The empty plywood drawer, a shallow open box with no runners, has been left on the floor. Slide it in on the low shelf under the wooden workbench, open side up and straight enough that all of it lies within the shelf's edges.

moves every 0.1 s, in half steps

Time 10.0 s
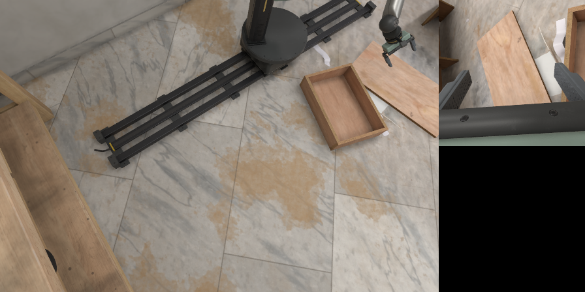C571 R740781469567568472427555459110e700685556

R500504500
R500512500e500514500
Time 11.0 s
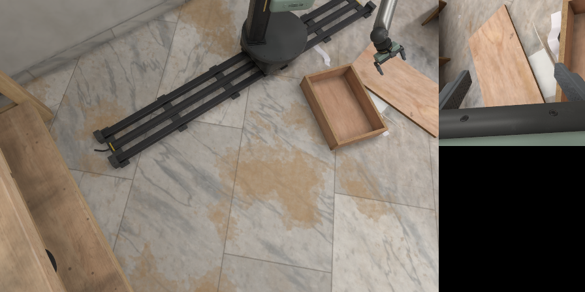C571 R740801469567568472427555459110e700704556

R500544500e500544500
R500544500e500544500
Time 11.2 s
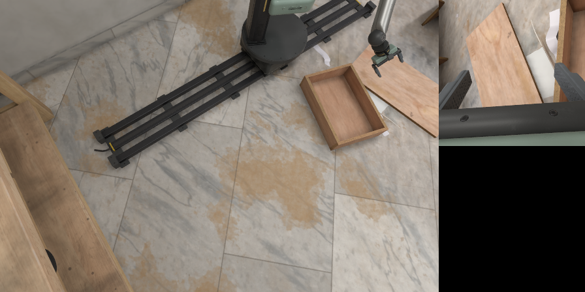C571 R740806469567568472427555459110e700709556

R500544500e500544500
R500544500e500544500
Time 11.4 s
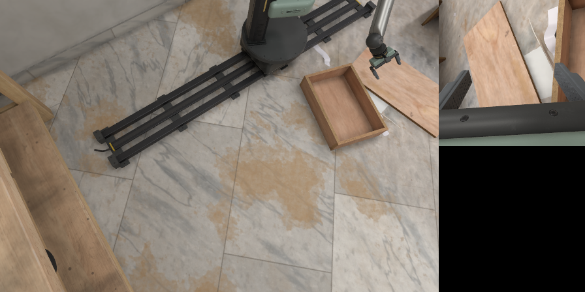C571 R740811469567568472427555460110e700714556

R500544500e500544500
R500540500e500542500
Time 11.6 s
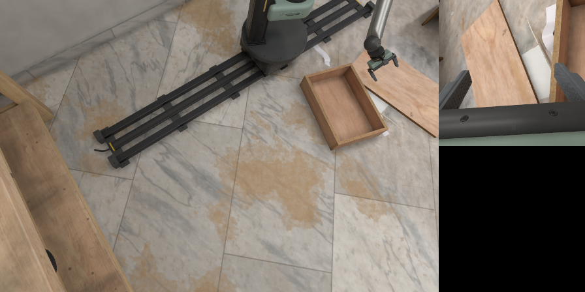C571 R740816469567568472427555460110e700719556

R500540500e500540500
R500538500e500538500
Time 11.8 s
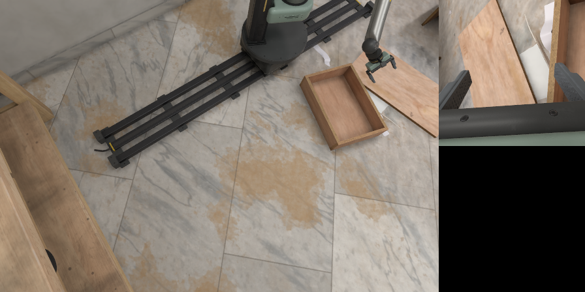C571 R740820469567568472427555460110e700723556

R500536500e500538500
R500538500e500538500
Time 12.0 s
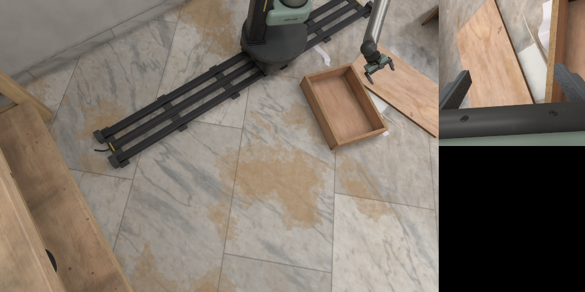C571 R740824469567568472427555459110e700727556

R500540500e500540500
R498540499e500540500
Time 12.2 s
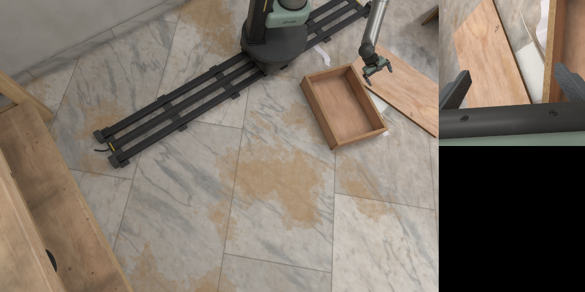C571 R740829469567568472427555460110e700732556

R500538500e500538500
R500536500e500536500
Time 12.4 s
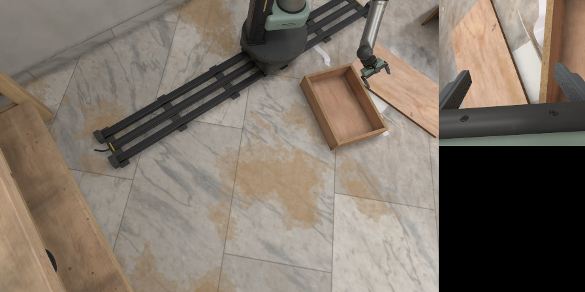C571 R740833469567568472427555459110e700736556

R500534500e500534500
R500536500e500534500
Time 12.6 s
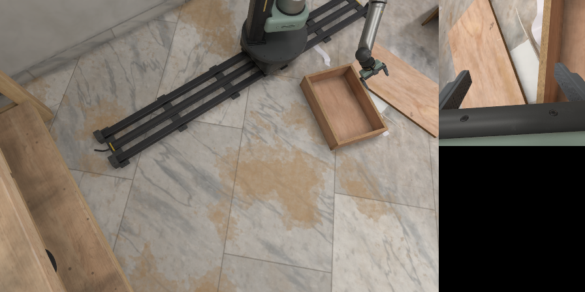C571 R740837469567568472427555459110e700740556

R500534500e500534500
R500532500e500534500
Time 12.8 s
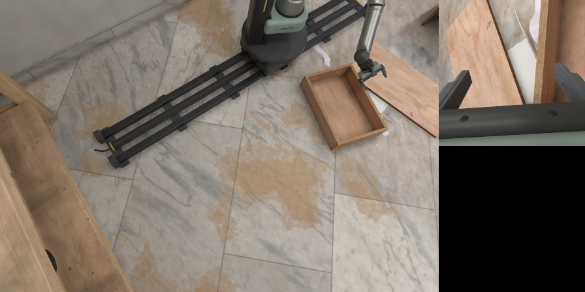C571 R740840468567568472427555460110e700744556

R500532500e500534500
R500530500e499530502
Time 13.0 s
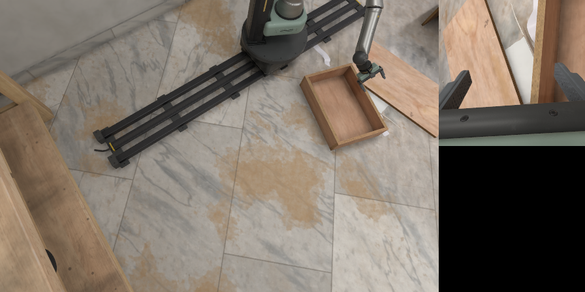C571 R740844469567568472427555460110e700747556

R500522500e499524502
R500512500
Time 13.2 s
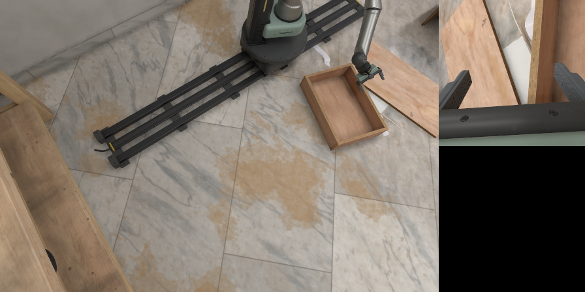C571 R740846468567568472427555460110e700750557

hold
hold
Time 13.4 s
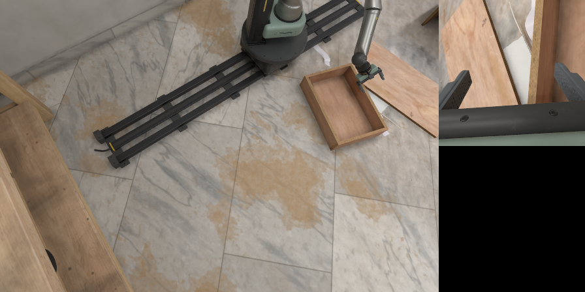C571 R740846469567568472427555460110e700751557

hold
hold
R503518499504500509500
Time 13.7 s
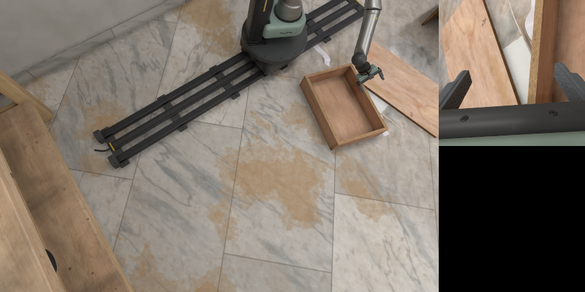C571 R740846469567568472427555460110e700751557

R505536498509500521500
R506546497513500527500
